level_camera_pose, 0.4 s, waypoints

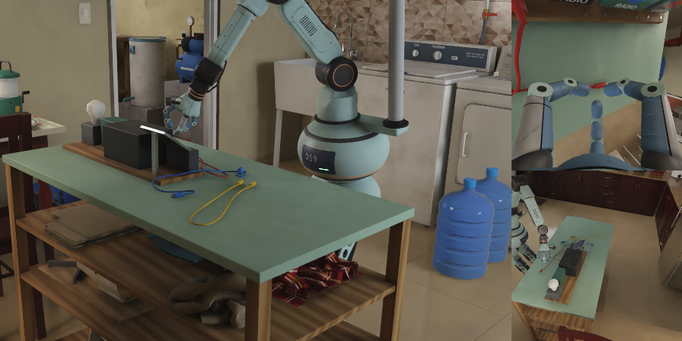R -268 492 2127, -48 85 22, -11 -30 95, 23, tips 0 -20 133, 17 10 133, -17 10 133. Base. Camera 565, 1 28 96, 100 -3 0
R433623782452585522489470595023t500500500i500500500m500500500 B500500500

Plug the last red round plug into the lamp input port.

R433629786467585542541473587023t500501500
